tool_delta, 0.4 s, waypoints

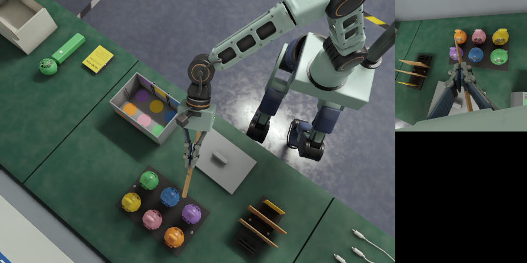R -21 896 205, -12 72 -68, -97 7 24, 2. Base. Camera 1083, 0 95 31, 100 0 0

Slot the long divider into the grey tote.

R469554466461502531498 B500500500
